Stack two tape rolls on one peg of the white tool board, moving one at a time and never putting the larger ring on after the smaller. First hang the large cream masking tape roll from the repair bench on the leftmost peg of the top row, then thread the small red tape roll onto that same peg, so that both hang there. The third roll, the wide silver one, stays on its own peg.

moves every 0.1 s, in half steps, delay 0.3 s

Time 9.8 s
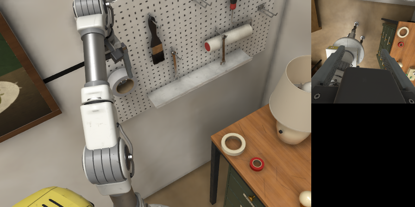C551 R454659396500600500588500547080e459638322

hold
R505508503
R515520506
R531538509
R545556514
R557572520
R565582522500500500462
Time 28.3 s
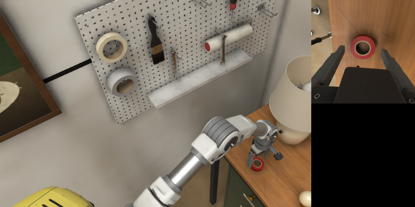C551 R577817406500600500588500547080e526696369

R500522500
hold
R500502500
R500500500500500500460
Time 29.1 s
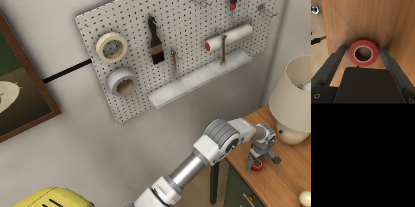C551 R577824406500600500588500547072e528701370

R500500500500500500490
R500500500500500500490
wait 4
R500484500
R500464500
R500438500
R498420499
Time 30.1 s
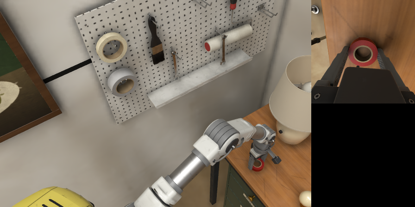C551 R577824406500600500588500547060e528701370

R495400502501500503500
R487392503504500505500
R478388507511500505500
R466390509514500507500
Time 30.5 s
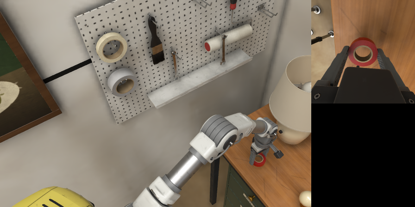C551 R577810406501600500588499547060e525693368

R452392511519500512500
R443398514524500515500
R435402516526500515500
R429406520528500516500
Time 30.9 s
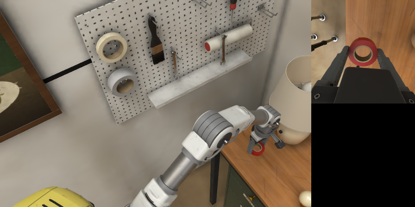C551 R571787408497600508589499546060e519676361

R424408522528498516500
R420410520528498516500
R417416521528500516500
R415418521528500516500
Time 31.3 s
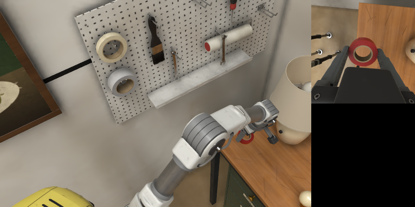C551 R558767411486595527589500546060e513662348

R413418520528500516500
R413418520528500515500
R412418522528500515500
R413420520528500516500
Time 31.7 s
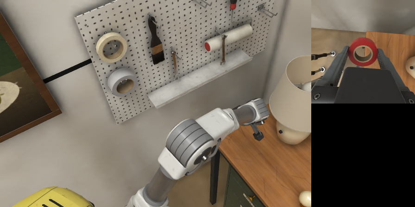C551 R540749415477586545588500547060e503652337

R413418520528498516500
R414418519528498516500
R414418519528500515500
R414418519528500515500
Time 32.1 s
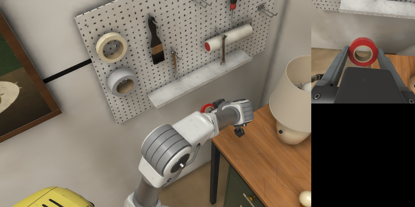C551 R522732420468573561589500546060e490644330

R414416519528498516500
R414416519528498516500
R414416519528500515500
R413416516528500515500
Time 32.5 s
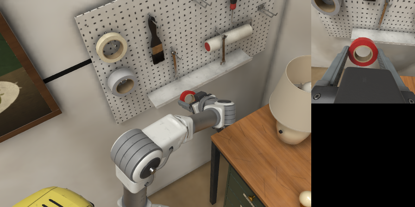C551 R503714424462555574589500546060e475640325

R413416516528498515500
R417418518528498516500
R418420519526500515500e432506483
R417420518527500514500e432508483
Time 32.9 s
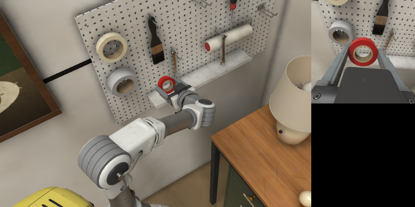C551 R485696428457535583589500546060e458638322

R418424519521500511500
R426430522518500509500
R432442528512500506500
R437452531509500505500
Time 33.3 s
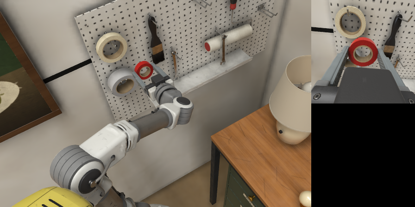C551 R467679431454514588589500547060e444639318

R456468529
R472484524
R487494516
hold
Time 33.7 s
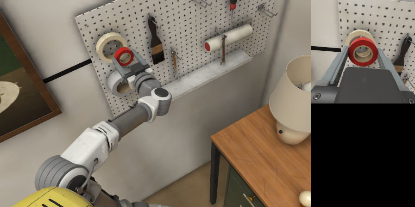C551 R453668437453505588588500547060e436641314

hold
hold
hold
R495500509e501500507
R490500520e508498511
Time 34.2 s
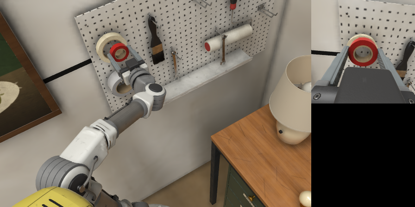C551 R451666440454505588589500546060e437641314

R485500528e517496511
R485500528e521496511
R485500528e521496511
R484500528e521494511
R484500528e523494512
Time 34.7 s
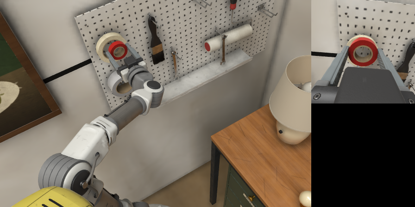C551 R449667444453505588588500547060e439640315

R486502527e525496513
R487508525
R487512520
R490516515
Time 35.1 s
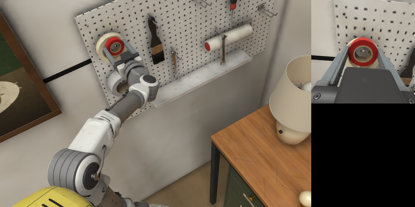C551 R446667450454505588588500547060e443639318

R495518511
R497520505
R499518502
R500512500
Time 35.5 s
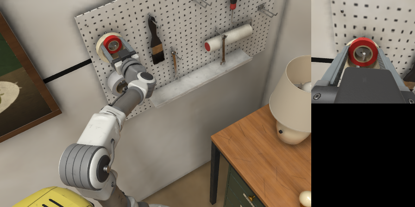C551 R443669454454505588589500547060e449639320

hold
hold
hold
R500500500500500500520
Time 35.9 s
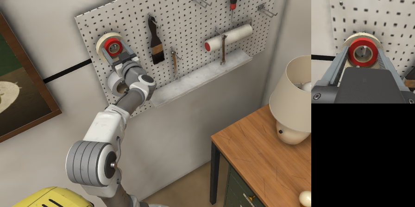C551 R443672455454505588589500546060e452638322

hold
hold
hold
R504500493
R509500482
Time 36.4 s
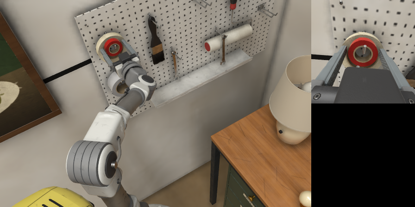C551 R443672455454505588589500546078e452638322

R517500466
R527500451
R534500439
R536500431e442512477
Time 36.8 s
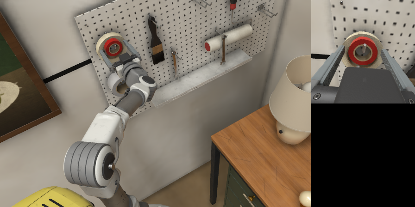C551 R444672453454505588589500546080e450639321

R536500431e448512482
R533500436e461512484
R527500447e475508487
R520500461e484506492
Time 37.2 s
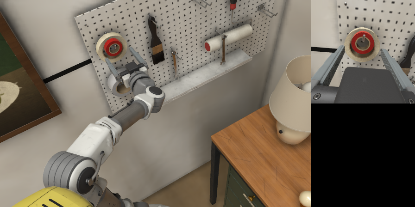C551 R451672441454505589589500546080e439640316

R512500477e492504498
hold
hold
hold
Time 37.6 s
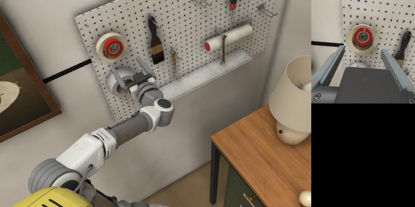C551 R456672429454505589589500546080e432642313

hold
hold
hold
hold
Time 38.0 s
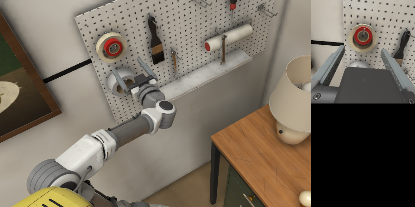C551 R457672428453505588588500547080e431642313

hold
hold
hold
hold
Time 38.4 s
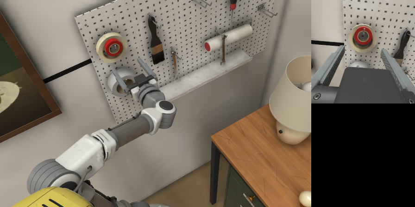C551 R457672428453505588588500547080e432642313

hold
hold
hold
hold
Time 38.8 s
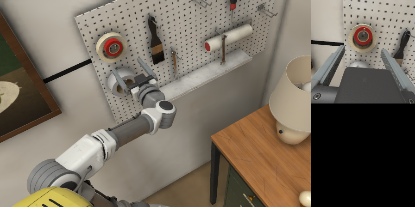C551 R457672428453505588588500547080e432642313

done
